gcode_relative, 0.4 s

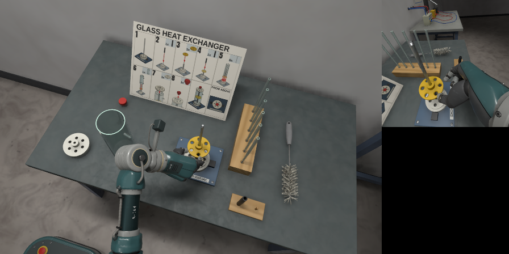R 574 -492 166, 62 -14 -77, -24 -97 -1, 21, tips 15 22 124, 15 72 125, 6 44 74, -10 40 66, -21 39 59. Base. Camera 289 -538 918, 45 9 -89, 28 -96 4

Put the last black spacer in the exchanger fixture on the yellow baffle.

G91 G1 X-1.6 Y-0.7 Z0.8 A0.0 B0.0 C0.0 S21.9
